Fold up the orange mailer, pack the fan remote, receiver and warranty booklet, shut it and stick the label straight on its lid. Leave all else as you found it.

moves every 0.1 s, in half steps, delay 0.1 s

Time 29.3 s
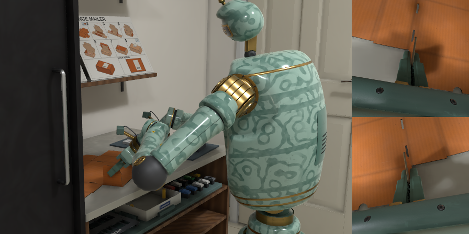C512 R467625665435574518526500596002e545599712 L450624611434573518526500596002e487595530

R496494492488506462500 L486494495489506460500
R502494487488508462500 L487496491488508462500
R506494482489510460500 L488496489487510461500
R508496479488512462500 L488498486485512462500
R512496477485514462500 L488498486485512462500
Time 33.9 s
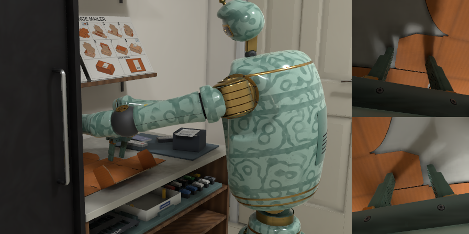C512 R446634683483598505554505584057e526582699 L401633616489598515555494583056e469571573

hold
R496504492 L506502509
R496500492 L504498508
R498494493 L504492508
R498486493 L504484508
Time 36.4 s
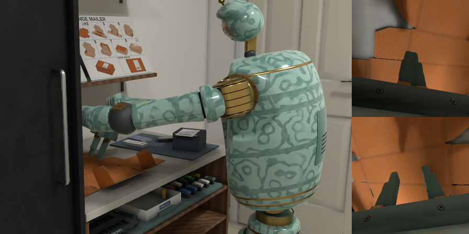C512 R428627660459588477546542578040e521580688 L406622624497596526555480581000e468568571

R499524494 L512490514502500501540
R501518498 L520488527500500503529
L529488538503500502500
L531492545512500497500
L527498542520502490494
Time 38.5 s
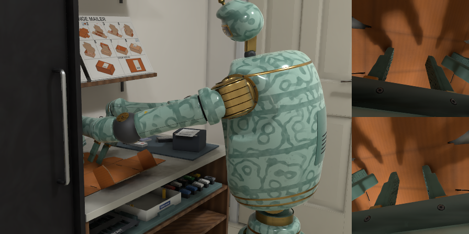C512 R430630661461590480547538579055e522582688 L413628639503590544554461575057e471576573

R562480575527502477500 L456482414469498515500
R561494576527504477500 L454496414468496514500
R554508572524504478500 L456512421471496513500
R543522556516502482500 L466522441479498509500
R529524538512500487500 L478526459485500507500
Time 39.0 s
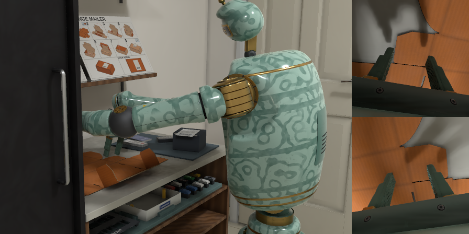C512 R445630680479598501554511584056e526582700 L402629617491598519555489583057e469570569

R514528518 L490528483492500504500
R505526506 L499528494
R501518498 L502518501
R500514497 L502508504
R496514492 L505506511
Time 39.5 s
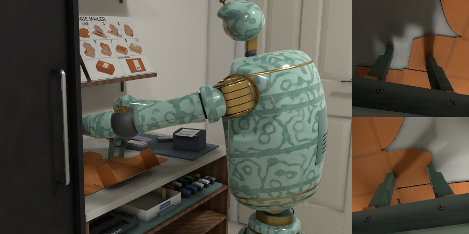C512 R447634683482598505554506584056e526583699 L400633614488598515556494583057e469571572

R494512488 L507506515
R490512483 L510506517
R490512480 L510506517
R490512483 L506506512
hold
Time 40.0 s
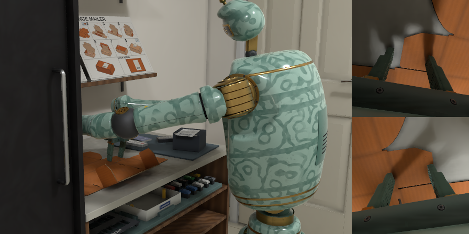C512 R446634681483598507554504584058e525582697 L402633617488598515555494583056e470572572

hold
hold
hold
hold
R501508496
R506506499
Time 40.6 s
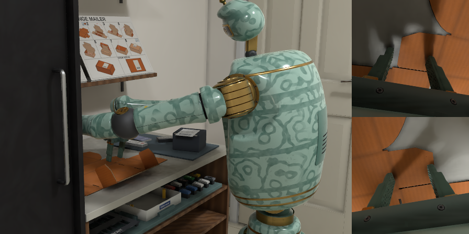C512 R445634681483598506554504584058e524582696 L402633617488598515555494583056e470572572

R506494502494502501500
R505484504
R510484517
R517492527499500502500
R517506525
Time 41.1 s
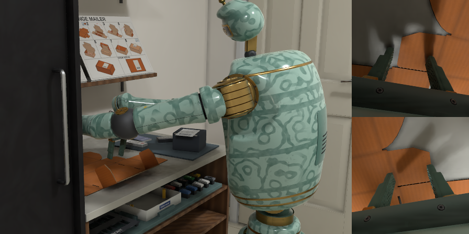C512 R447631682483598504555506584056e526583700 L402633617489598515555494583057e470572571

R509516511
R502520501
R498518499
R497510498 L500506503
R496508495 L502506507
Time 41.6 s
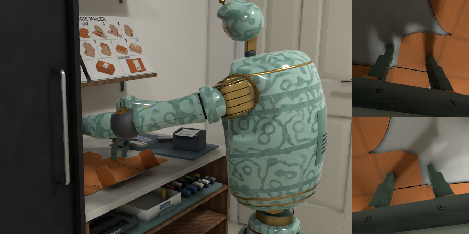C512 R449634685482598504554506584056e528585702 L402633617489598515555494583057e470572572

R494508491 L505506511
R491508486 L508506513
R487508483 L511506515
R489506485 L509506514
R492506487
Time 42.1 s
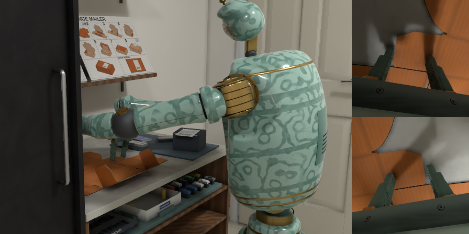C512 R448634684483598505555505584057e527584700 L403633619488598515555494583057e470572572

hold
R496506492
L504504508
hold
R496506492
hold
R497504490 L506502509501502498500
R499502492 L505500511
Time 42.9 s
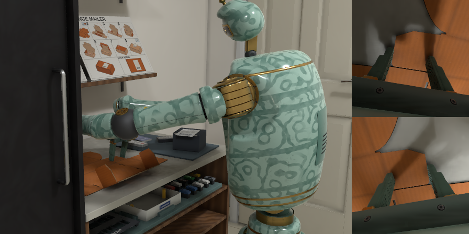C512 R448634684483598505555505583057e526584700 L404633619488598515555494583057e470572571

R499498492 L505496511
R499494492 L506494509
R499490492 L506490509
R499486492 L506486509
R498482489 L506482509
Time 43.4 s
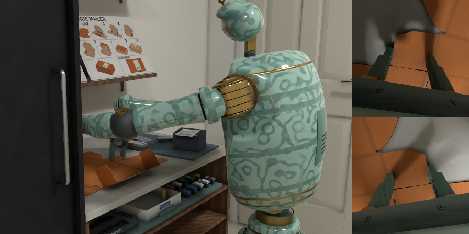C512 R448633683483598505555505583058e527584700 L404632620489598514556495583058e469572571

R497482490 L506482509
R500488497 L502488501
L502494501
R500498500500502500500
hold
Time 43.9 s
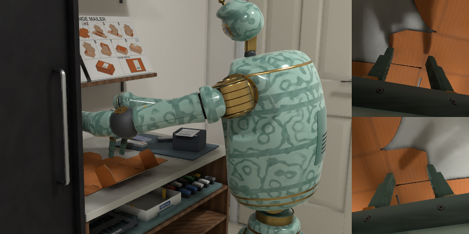C512 R447631682482598504555506584056e526583700 L404630621489598515556493583057e469571571

hold
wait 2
R497500490500500500540 L503498502500500500540
R495500484500500500540 L505500506500502500540
R495508486500500500540 L505508504500502500539
R498518496500500500512 L502518501
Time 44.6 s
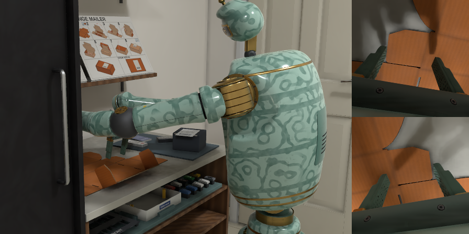C512 R446631680482598504555506583096e525582698 L405630622489598515557493582104e469571571

R501522498 L502522501
R500516497 L503520502
R500508497 L504512501
R498506496 L505508504
R496506492 L507508508
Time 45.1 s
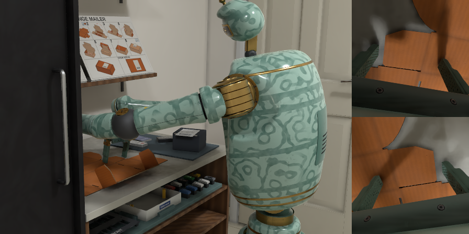C512 R446634680483598505555506583104e525583697 L405633622489598515557494582104e470573572

R492506487 L511506513
R490504483 L513506517
R490504483 L511506515e498498499
hold
hold
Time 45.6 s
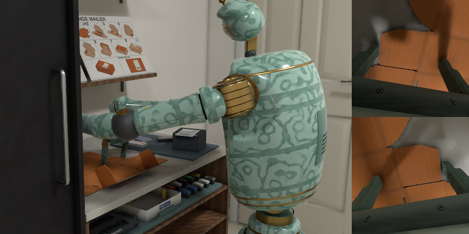C512 R445634678484598506555504583105e523582694 L406633624488598514557496582105e470573573

R496504495
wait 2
L506502509
R496502495 L506500509
R496500495 L506498509
R498498493 L506496509
R498494493 L506492509
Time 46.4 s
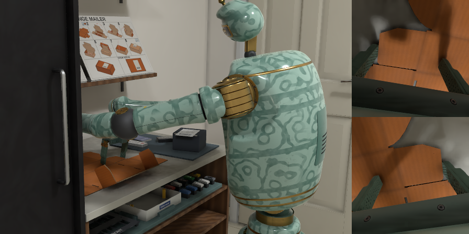C512 R444634678484599506556504583105e523582694 L407633624489598514556495583105e470572572

R498492493 L504490508
R498488493 L506488509
R498486493 L506486509
R497482490 L506484509
R499482494 L505482504
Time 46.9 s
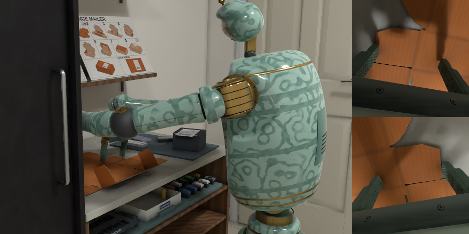C512 R444632677483598505555506583104e523581694 L407631625489598515557494582104e469571572

R500488497
hold
hold
R507500510495500494474 L508502513490498507500
R515502521489500487500 L514506525479496515500
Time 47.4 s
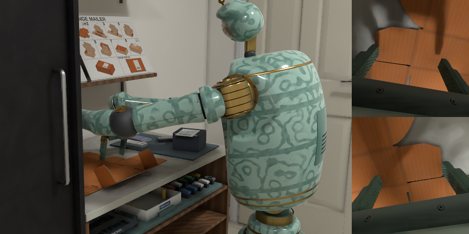C512 R444630677483598504555506583104e523581694 L407629626489598515556494582104e469571571

R519504529487500483500 L514514525483498513500
R517508527489498482500 L507520510
R511512515 L504526501
R505516504498500496500 L503524500
R500520500 L501524498
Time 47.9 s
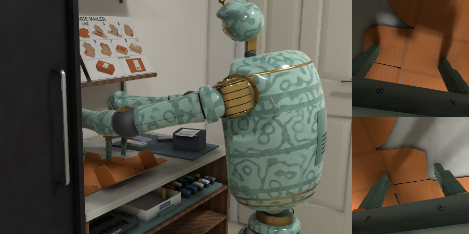C512 R447633682495600495555507583078e522578694 L410632630482598507555504583103e470572576

R497518498
R495512496
R495508494 L501522498
R491508491
R489506487
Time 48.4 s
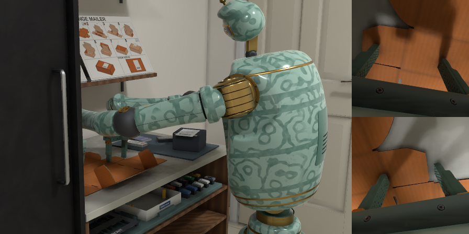C512 R447634682496600497556505583079e521578692 L410633630483598508555503583102e470572576

R487506483
R488506486
R491506489
hold
hold
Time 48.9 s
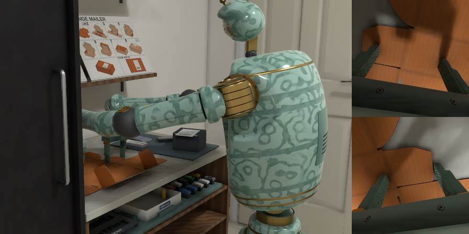C512 R446635680496600497556504583079e519576689 L410633630483598508555502583102e470572576

hold
R495504494
R495502494
R495500494
hold
R495496496
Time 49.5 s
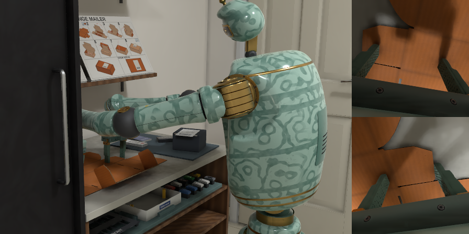C512 R446634680496600497556505583079e520576689 L410633630484598508555502583103e470572576

R495492496
R494486495
R495480494
R491472491
R491470489
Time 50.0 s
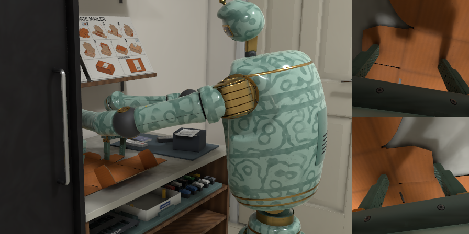C512 R446631680496600496556506583079e520575690 L410633630484598508555502583103e470572576

R493480490
R493494492
hold
hold
hold
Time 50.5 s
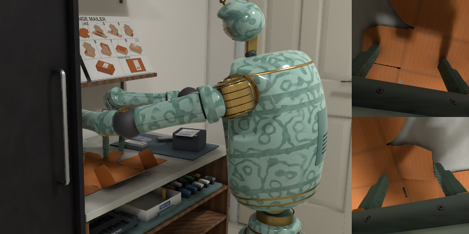C512 R445628679496600496556505583079e519573689 L410633630483598508555502583103e470572576

R489484487498500503500
R482468477499500504500
R473464466497498510500
R469476460494498515488
R468484459487500521500
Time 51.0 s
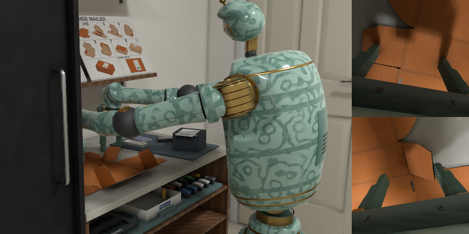C512 R442622674492600496555508583079e518571687 L410633630483598508555502583103e470572576

R471490462483500523479
R473496466482500524500
R474504471483500523494
R471512479485500521500
R469518485486500519494
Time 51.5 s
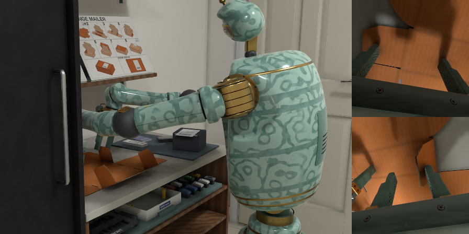C512 R435620665473595483552529580050e520576690 L410633630484598508555502583103e470572575

R475526487490500517500
R481530486492500514496
R486530485495500511500
R489528485497500508500
R493532490501500506500
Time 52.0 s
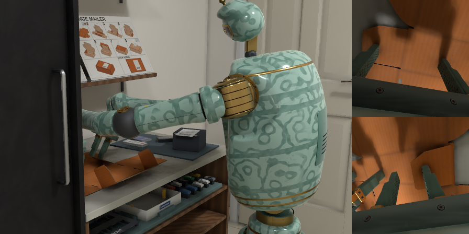C512 R430627661461589476547542578040e522581690 L410633630484598508555502583103e470572576

R496532495502500504500 L501518498
R498522499 L501504498494500501500
L499490494497502498500
L485484467501502486500
R500518500 L470484439506502475500
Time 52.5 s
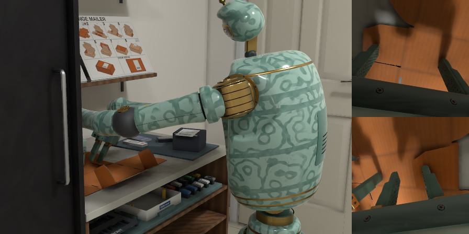C512 R429629661459588477546542578039e522583689 L410631629485599508556502583104e470572576

L478500452505502479500
L493514482
L500522500
L500522503
L499514504
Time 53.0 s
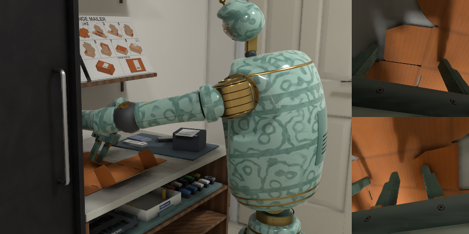C512 R429629660459588477546542578039e522583689 L406633621497599511556493582104e470570580

L501506506
R498518499 L503506510
L508504513
L508504516
L505504511
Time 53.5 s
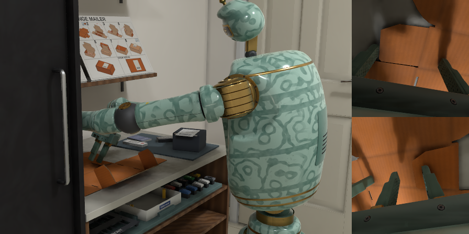C512 R429629660459588477546542578040e522583688 L407634622496599509556495583105e471570580

L503502510
L503500510
L504498508
L504496508
L504494508
L503492510503500500500
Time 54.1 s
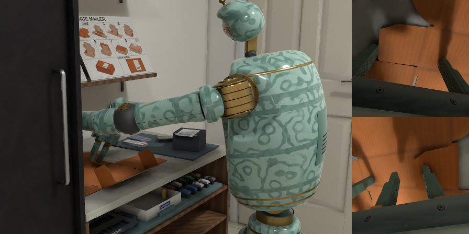C512 R429630660459588478546541578040e522583688 L407633623496599509556495583105e470570580

L503486510504500501500
L505480511504500501500
L505474514504500501500
L507472515506500502500
L505482514
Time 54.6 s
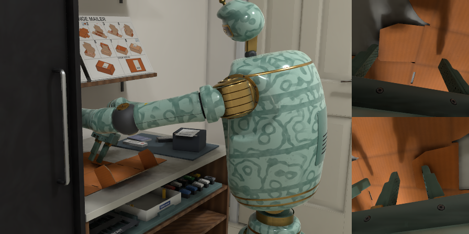C512 R429630660459588477546542578040e522583688 L408628623494599510556495583105e469569574

L503494510
hold
hold
L507484518503502500500
L514470528506502502500e495486486
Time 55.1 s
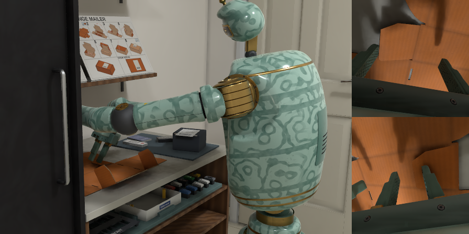C512 R429629660459588477546542578040e522583688 L408626624493599512556494583105e469569573

L519466541512500501500
L521476545516500499477
L517486545521502495500
L512494534524504490478
L512498528527504487500
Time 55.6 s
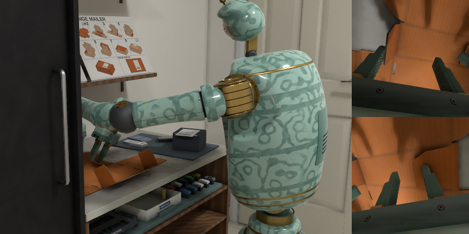C512 R429629661459588477546542578039e522583688 L413619633492598520556487582082e468567571

L510504527527502487488
L502512528523502489500
L497520528518502489494
L501528526514502491500
L506530522513500492496
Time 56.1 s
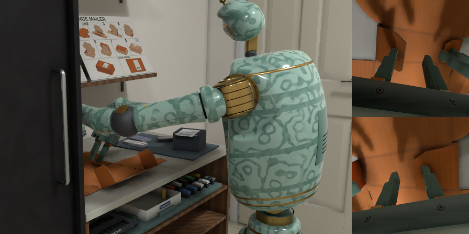C512 R429629660459588477546542578039e522583688 L414620639503591540555465576044e469571573

L510530517510500497500
L509528514507500500500
L505524511504500501500
R498516499 L502520507
R498510499 L500512503
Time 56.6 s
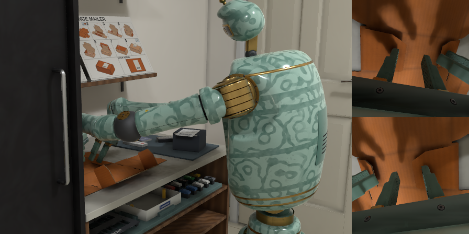C512 R429629660459588477546542578039e522583688 L416627644505588548555458572040e471575575

R498506499
R498504499
hold
hold
R506482509504502498500 L491482491495500504500
R513458522509502494500 L484458478490500507500
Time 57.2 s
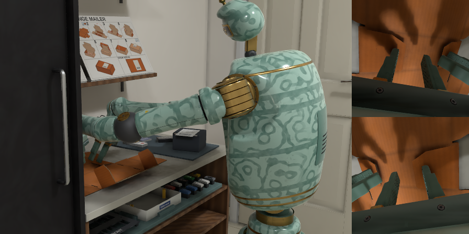C512 R429629660459588477546542578040e522583688 L417628644505588548554457572040e471576575

R528436533515502489500e498476533 L479438460483498510500
R543430536516504485494e498472536 L482436450477496511540
R556432521513516485500e506484536 L481444449479484509540
R567436500505528489500e511498535 L483462455482470504523
R576446464496546499500e518514533 L488484472488452496500
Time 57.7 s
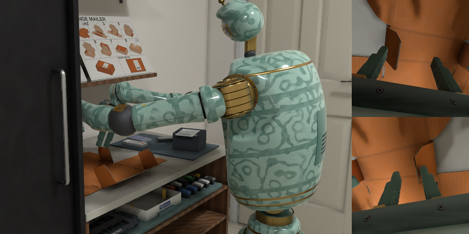C512 R437615667467594489554528579034e523578696 L412615634496594534553473580080e468568568

R580456437487562508500 L492496487494438491500
R585462424482570511500 L495504494500430490500
R589462419479572512500 L496506492500426490500e499490494
R583468420479572512500 L496508492499426492500
R581482420479570512500 L495506494499426492500
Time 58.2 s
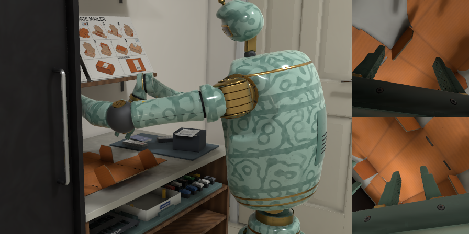C512 R458603652458591498584540538034e526582702 L409614630488596524501476597084e467565566

R573514420476566520500 L495508494500428490500
R564546423476560527500e504540461 L496508492500430490500
R554568426476552530500 L498510493500430490500
R546574434479546529500 L498508493500434493500
R535564449482538524500 L498506496499446494500
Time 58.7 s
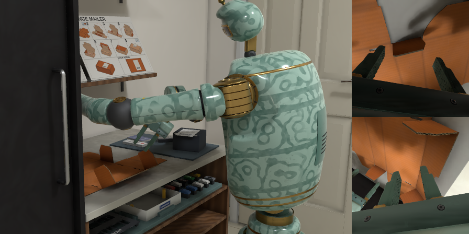C512 R476609632443582508579558479034e526588693 L408616628485598515440479577084e467564569

R527550460486528519500 L500504497499460494500
R517528477493516510500 L501500498500476497500
L500500497
hold
hold
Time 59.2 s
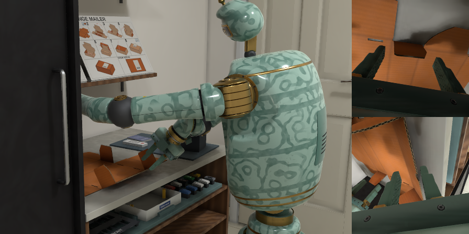C512 R482620623434574514564564457034e530597685 L407617627485598510418482555084e468563572

hold
L502498501
hold
L502496501
hold
hold
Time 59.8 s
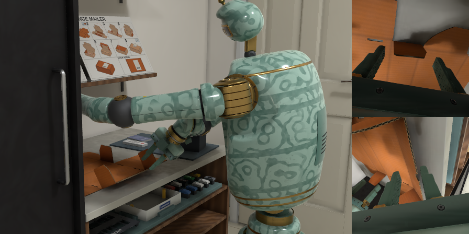C512 R482620623435574514564564457034e530597685 L408617628485598510418482555084e468563572

R501500498499500502500
hold
R492510501
R474528506
R464540508
R465540507
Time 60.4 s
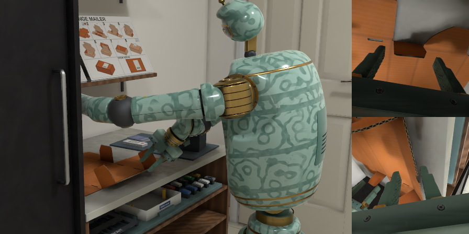C512 R479623624434574513564564457034e530596686 L408617628485598510418482555084e468563572

R471520506500500500466
R477492511
R483480510
R494490505
L501516498
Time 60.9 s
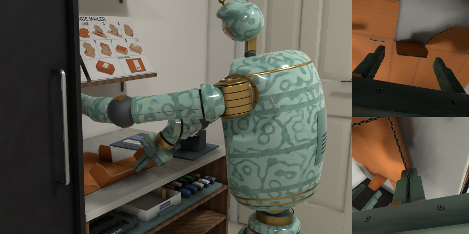C512 R472625626434574514563565457003e528593688 L408617628485598510418482555084e468563572

L501540498
R499500502494500491500 L501556498
R495496504485500479500 L500558500
R492494507480500470500 L498540499
R490496507479500467500 L500524497
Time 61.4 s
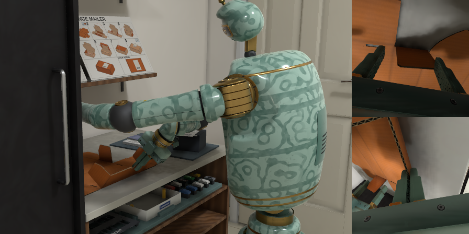C512 R471625627439578511567559455003e528592689 L407626628485598510418482555084e469568573

R489496509479500467500
R489498509479500467500
R489500509478502469500
R487502508479502467500
R486504509478502466500
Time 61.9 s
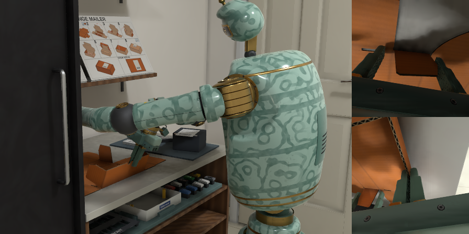C512 R468623629463593494580529447003e526589691 L407629627485598510418482555084e469569574

R487504511478502466500
R491508506483502475500 L504496498
R498512503491502489500 L506486495
R500514500 L510476493500500497497
L511472491e494480474
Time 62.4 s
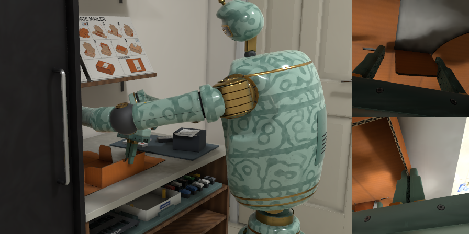C512 R465622631484597480583503444003e524586691 L408628627485598510418482555084e469569573

L514472491e494482471
R502514501500502497500 L518470486498500499500
L522472484498500496496
L525474483496500495500
R499514502 L527476480495500494497
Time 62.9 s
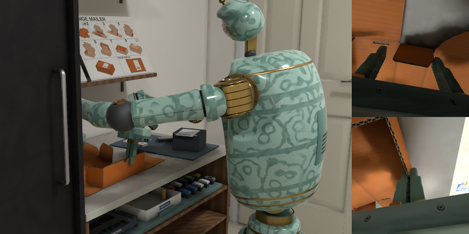C512 R466622630484596479584502446003e524586691 L412621624486599509418483555079e467565566

L530480480494500491500
L525486483496500492500
L514494491
hold
L501500498
